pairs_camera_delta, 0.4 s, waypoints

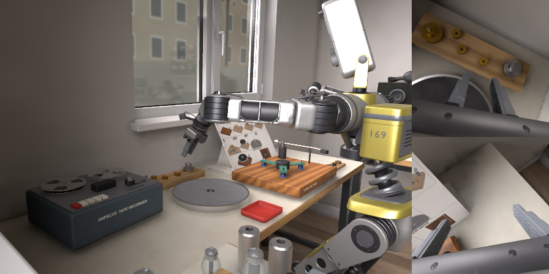R 501 -95 1696, -25 72 65, 90 -7 42, 110. L -78 65 1291, -41 82 40, 49 -17 86, 35. Base. Camera 1172, 1 -98 -19

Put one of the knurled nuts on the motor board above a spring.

R: position x=+0 y=+0 z=+0 | L: position x=-93 y=+54 z=-4 rotation rx=+0.5 ry=+4.6 rz=+3.1 | base forward=+0 left=+0 turn_left=+0.0
